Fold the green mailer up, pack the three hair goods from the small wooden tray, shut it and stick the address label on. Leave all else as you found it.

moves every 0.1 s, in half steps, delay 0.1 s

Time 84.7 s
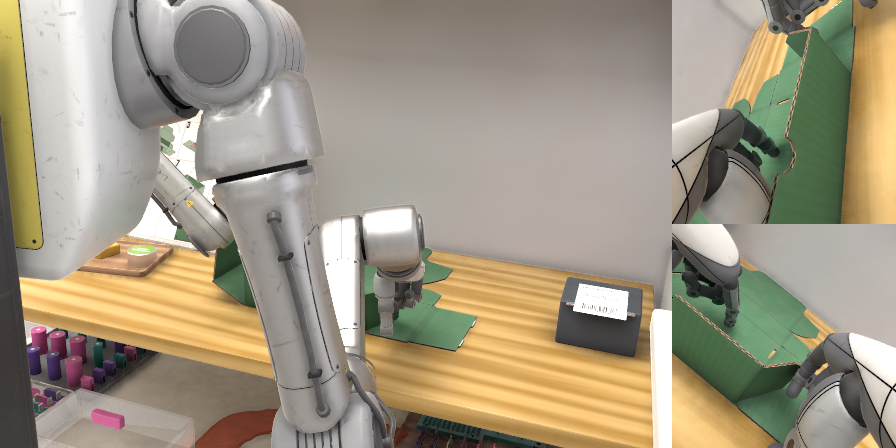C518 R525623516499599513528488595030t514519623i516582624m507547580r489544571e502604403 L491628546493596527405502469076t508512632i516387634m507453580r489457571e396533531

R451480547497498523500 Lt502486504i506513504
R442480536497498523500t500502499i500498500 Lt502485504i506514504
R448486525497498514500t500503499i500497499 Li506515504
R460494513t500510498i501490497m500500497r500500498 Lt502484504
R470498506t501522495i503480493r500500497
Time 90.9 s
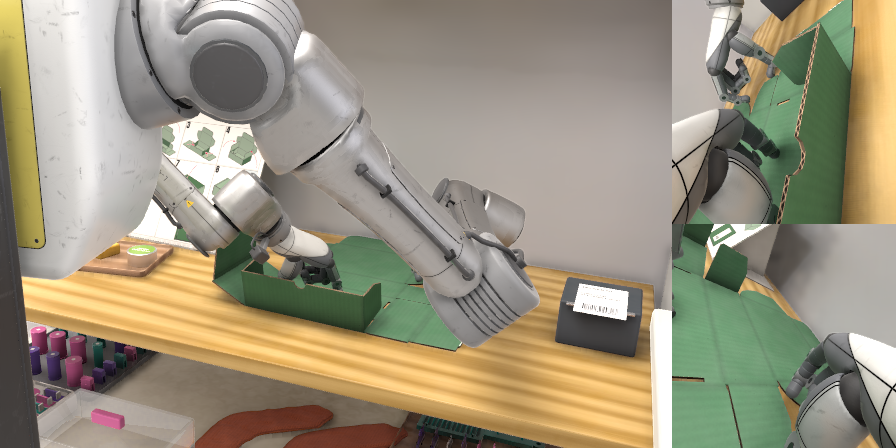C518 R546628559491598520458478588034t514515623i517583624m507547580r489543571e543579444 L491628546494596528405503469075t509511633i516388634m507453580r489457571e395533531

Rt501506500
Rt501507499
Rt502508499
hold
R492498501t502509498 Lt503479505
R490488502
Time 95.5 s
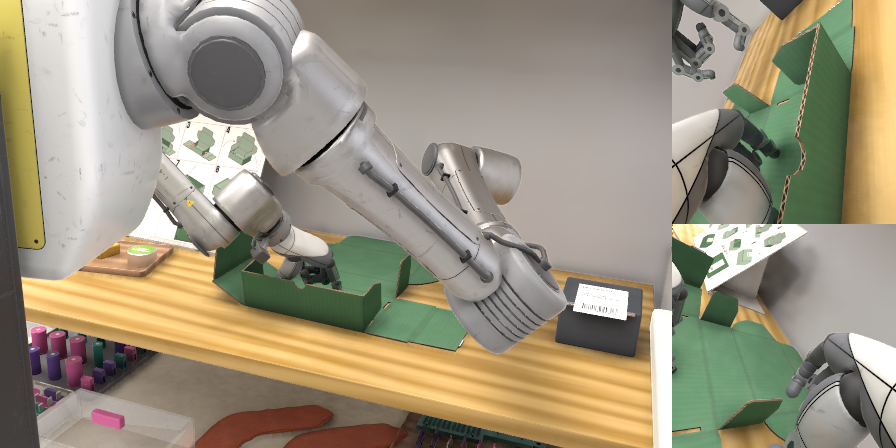C518 R543609551491597521460477589030t514518623i517583624m507547580r489543571e548576436 L491628546493596528405502469074t509511633i516388634m507453580r489457571e396533531

R539528413498518501500
R536532412500520500500e486518408
R532536412500520500500e477520407
R531540417498520501500e476516414
R526554430498516501500e472516431 Lt503480504
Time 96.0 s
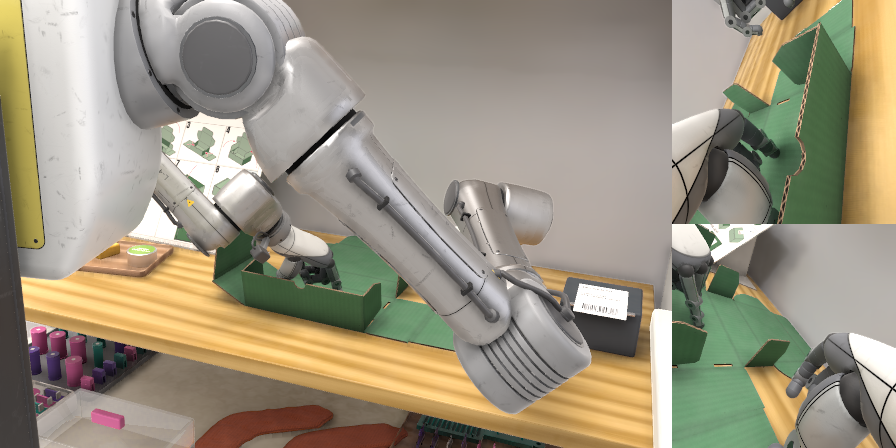C518 R553616529494597522475477594030t514518623i517583624m507547580r489543571e547579412 L491628546493596528405502469074t509511633i516388634m507453580r489457571e396533531

R517566449500512500500e470520452
R507554475
R498534494
R493520505
R490514507 Lt503479505
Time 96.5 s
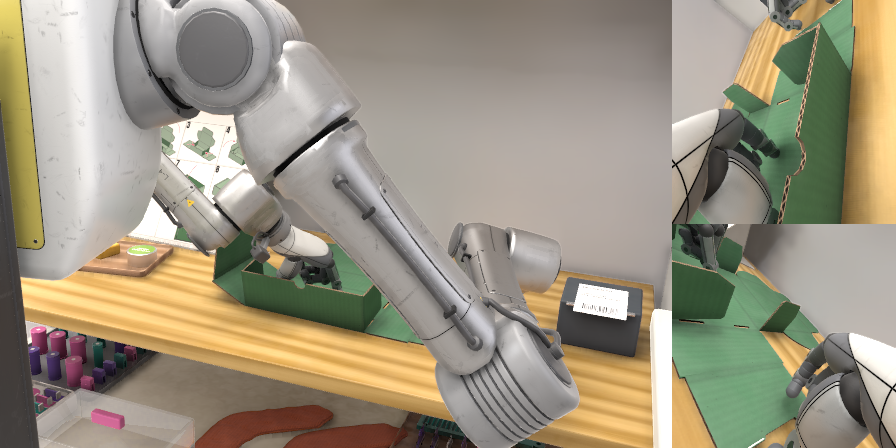C518 R555628520496597523482477596030t514518623i517583624m507547580r489543571e541583401 L491628546493596527405502469074t509511633i516388634m507453580r489457571e396533531

R488508507 Lt503480505
R483506507
R480504509
R480504509 Lt503482504
R481502506
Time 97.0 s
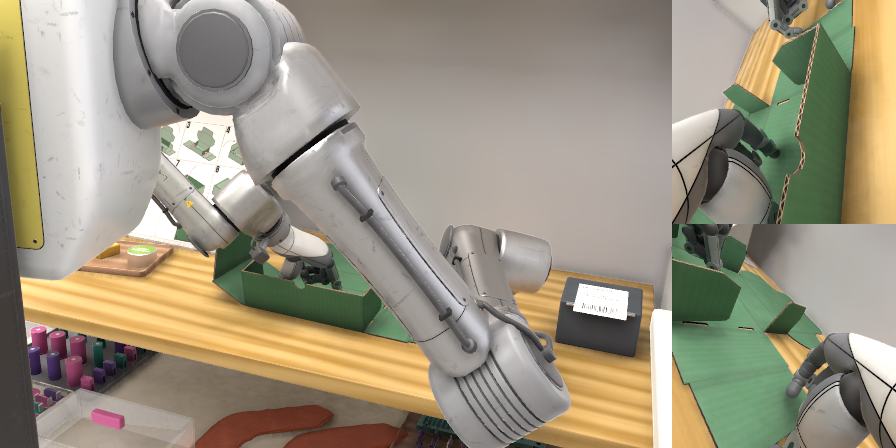C518 R553629521497597523481477596033t514516622i517583624m507547580r489543571e540584402 L491628546494596528405503469074t509510633i516388634m507453580r489457571e395533531

R484498503499502503500
R486494502t501505501
R488488503t501507500
R488478503
R486470504t502509499
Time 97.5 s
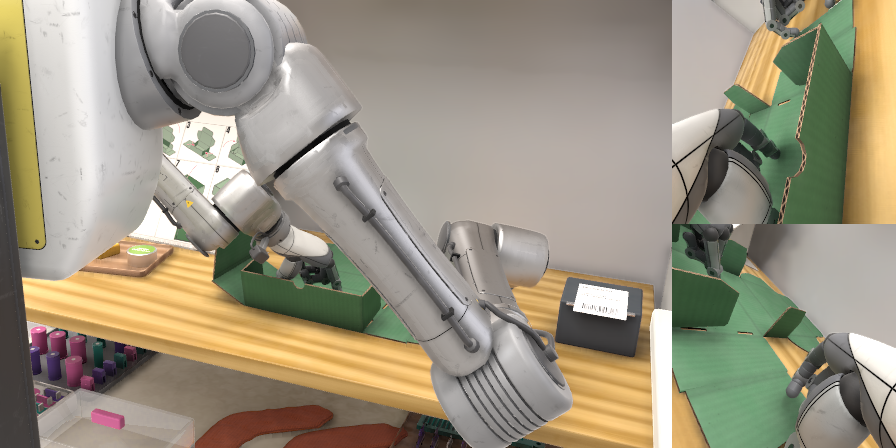C518 R552627521496597522481478596036t513513624i517583624m507547580r489543571e540584403 L491628546494596528405503470075t509512632i516389635m507453580r489457571e395533532

R481462506t502510498 Lt503479505
R479462507t502511498
R482474508t502511498
Rt502511498
R493500505t502510499 Li504514503
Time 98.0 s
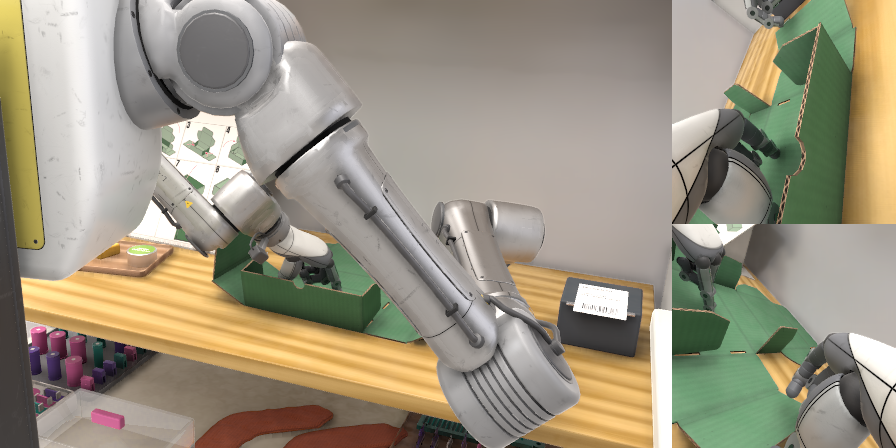C518 R550619522496598522481478596032t514516622i517583624m507547580r489543571e541583403 L491628546494596528405503470074t509511633i517388634m507453580r489457571e395533532

R495502504t502510499
hold
R492500506t502510499 Lt503481504
R483484512
R470466517t502510500
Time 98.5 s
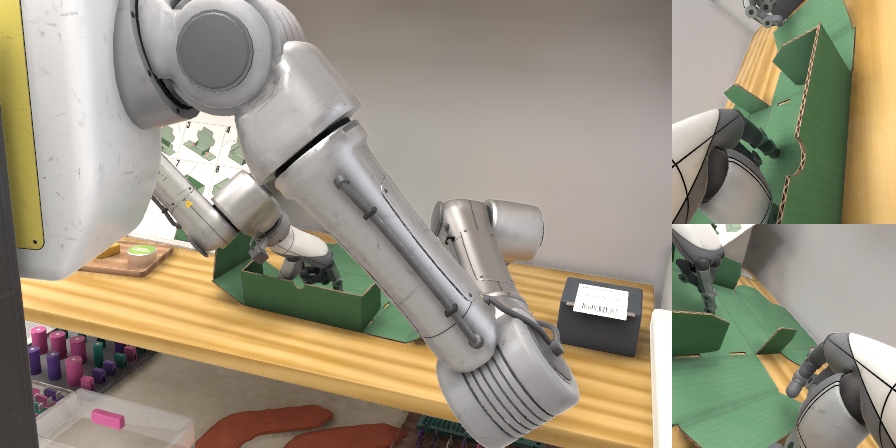C518 R550618522496598522482478596030t514519622i517583624m507547580r489543571e541583403 L491628546494596528405503470074t509511633i516388634m507453580r489457571e395533531

R458462523
R454470524t501507500e484518524
R461494526
R469516524t500502500 Lt503480504
R468528522t500499500
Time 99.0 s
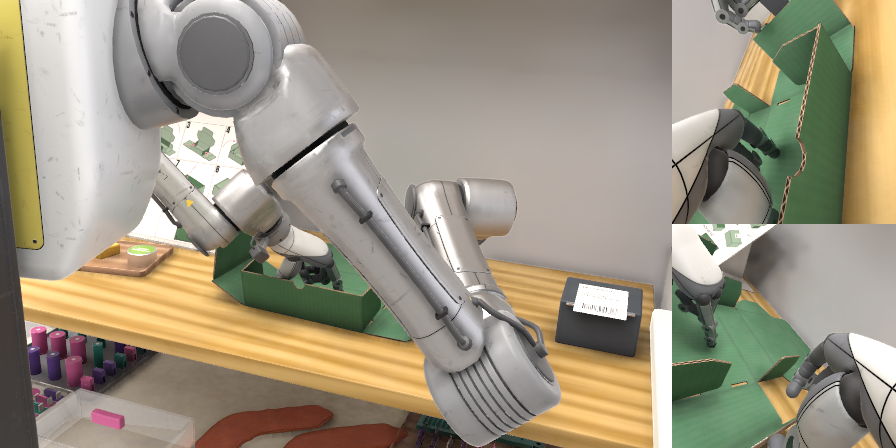C518 R540612527496597522482478596023t516526622i517583624m507547580r489543571e539586407 L491628546493596528405502470074t509511633i516388634m507453580r489457571e396533531

R461528521t500498500
R460528519t500497500
R463528516t500497501
R471528513t499496501 Lt503479505
R478528510
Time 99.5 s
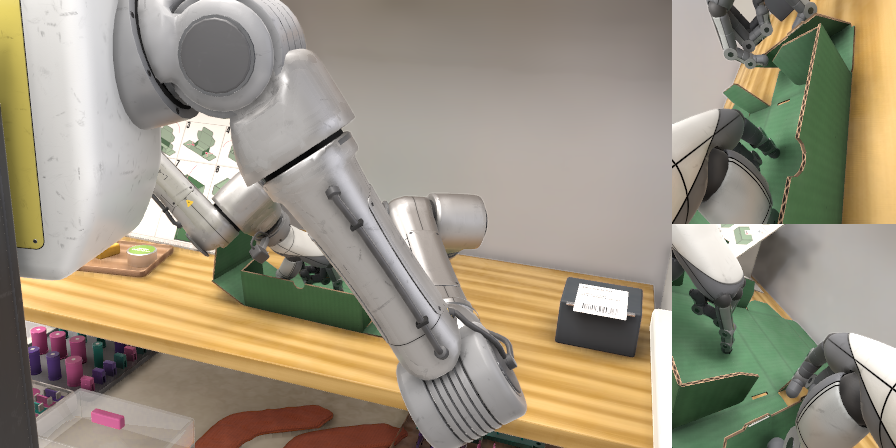C518 R532619531496597522482478596027t515522622i517583624m507547580r489543571e533591412 L491628546494596528405502470074t509511633i516388634m507453580r489457571e396533531

R486528508t500497500 Li505514504
R491524504t500497500
R494516502
R498506501t500497501
R506482499 Lt503481504
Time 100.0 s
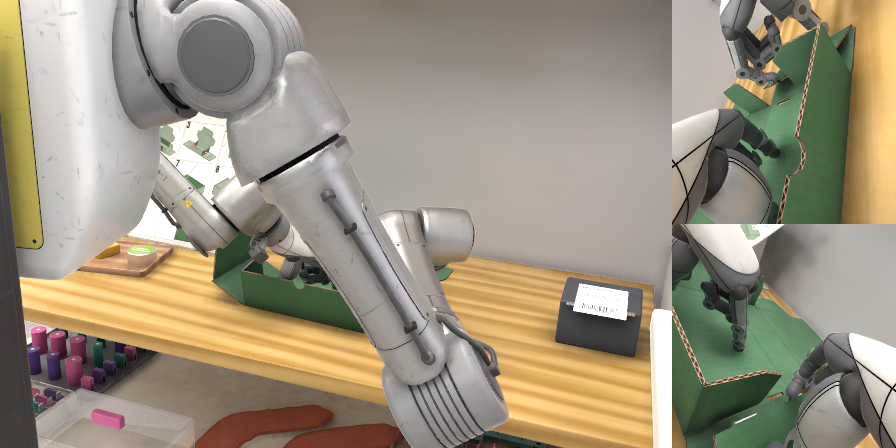C518 R529624533496597522482478596029t515519622i517583624m507547580r489543571e529593413 L491628546494596528405503470074t509510633i516388634m507453580r489457571e395533531

R517458495
R533434486t500498500
R544426485499498498500 Lt503481504
R536436513497488497500e558458527
R516454547491478495500t500502500e556454569
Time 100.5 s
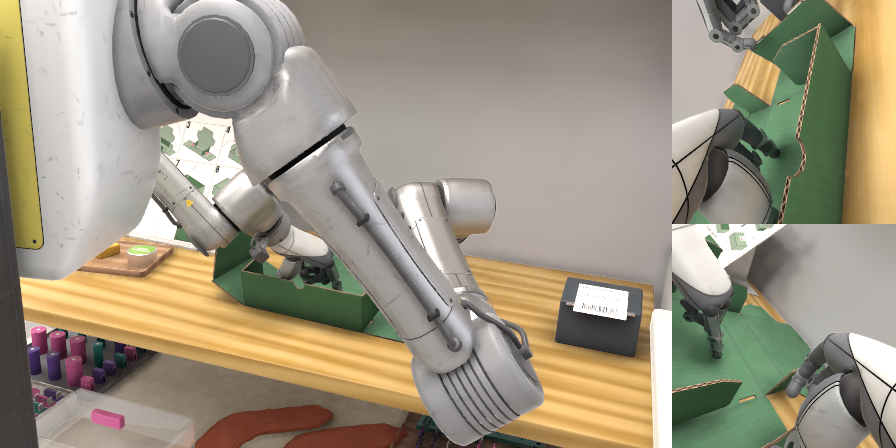C518 R536611530497597522481478596032t514516623i517583624m507547580r489543571e537588411 L491628546493596528405502470074t509511633i516388634m507453580r489457571e396533531

R501472574488470492500e551452598
R493480584487468490500e541450611
R489486585486466493500e529452616 Lt503480504
R491484585486466493500
R488484584488466492500
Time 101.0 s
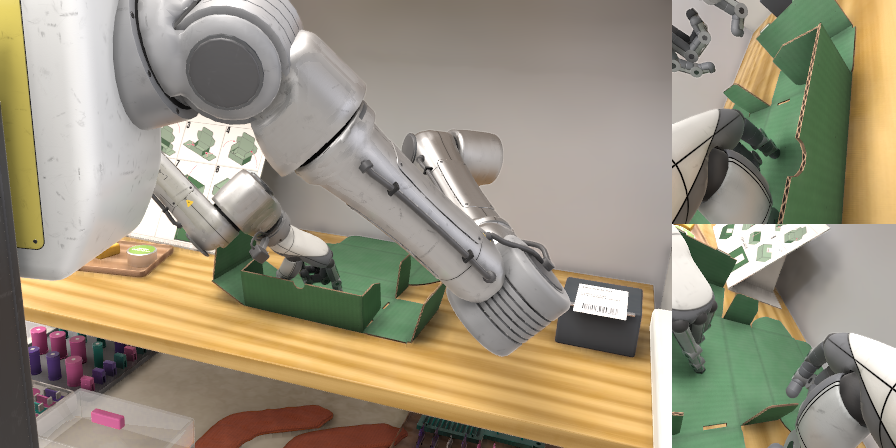C518 R536605549498599510454490588030t514518623i517583624m507547580r489543571e548576435 L491628546494596528405502470074t509511633i516388634m507453580r489457571e396533531

R489486579490470491500
R492490552493482494500
hold
Lt503479504
hold
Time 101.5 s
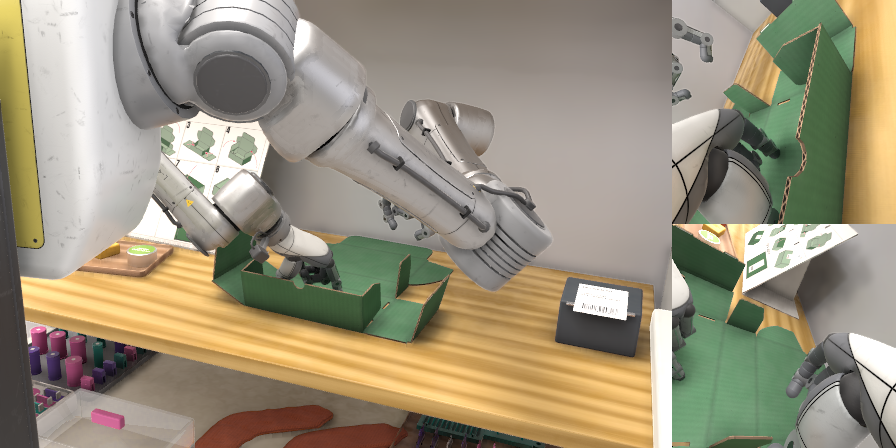C518 R534602561502600503439499579030t514518623i517583624m507547580r489543571e548567456 L491628546494596528405502470074t509511633i517388634m507453580r489457571e396533531

R500502500500500500500
hold
R499502503 Lt503479505
Li504514504
hold
hold
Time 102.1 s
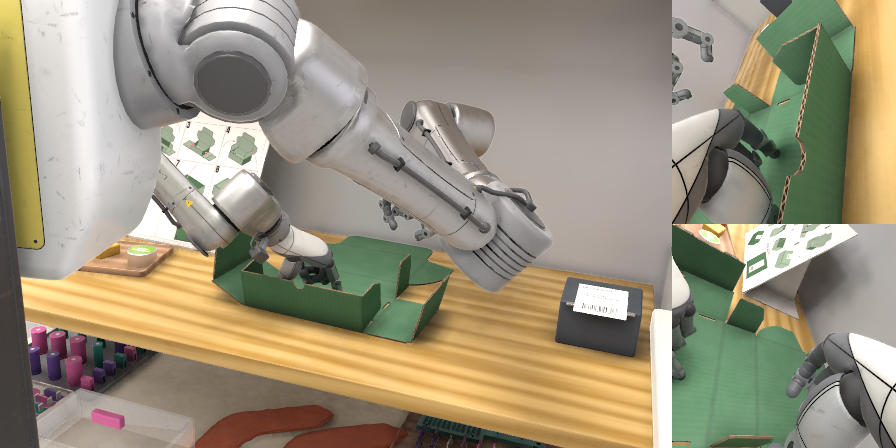C518 R534602561502600504439498579030t514518623i517583624m507547580r489543571e548567456 L491628546494596528405503470074t509510633i516388634m507453580r489457571e395533532

Rt500499501i500502502m500500501
Rt498494507i501510509m499502516r500499508 Li504514503
Rt496483511i503521512m498517539r499502531 Lt503481504
Rt495477509i504522509m499551551r498534556
Rt496480504i506514503m500555538r499564551
Ri506508499m501543515r500561528
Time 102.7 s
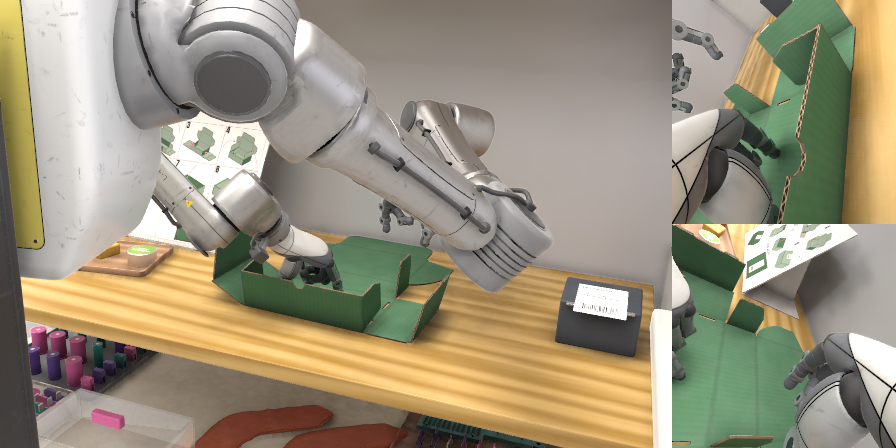C518 R534602561502600504439498579064t511503634i519604636m505563620r488546604e548567456 L491628546494596528405503470074t509511633i516388634m507453580r489457571e396533531

Rt499494499m501523501r501540505
Rm501512499r501517498
Rm501507500
hold
Rt500502500i500497500m500498500r500499500
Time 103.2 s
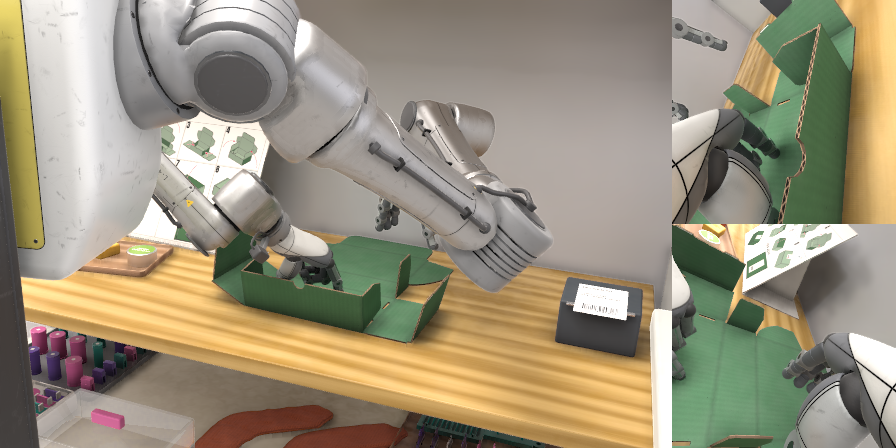C518 R534602561502600504439498579104t509490633i525612635m506612635r489612631e548567456 L491628546494596528405502470074t509511633i516388634m507453580r489457571e396533532

R500504500t501505500i500493500m500494500r500495500
R500510500t501507500r500494500
R500514500t501506500i500494500m500494500r500495500
R498514501t501507500i500493500m500494500r500494500
R499512503t501507500i500493500m500494500r500494500
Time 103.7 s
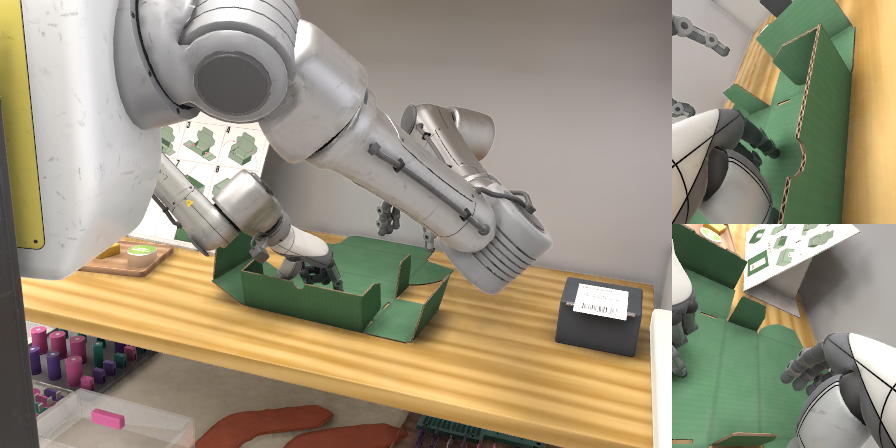C518 R534604561502600503439498579090t510498633i525604635m507605635r489607631e548567455 L491628546494596528405502470074t509511633i516388634m507453580r489457571e396533531

R499512503t501507500i500493500m500494500r500495500 Lt503479505i505514504
R500512500t501507500i500493500m500495500r500494500
R500512500t501507500i500493500m500495500r500494500
R500512500t501506500i500494500m500495500r500495500
R501512502t501506500i500494500m500495500r500495500 Lt503480504
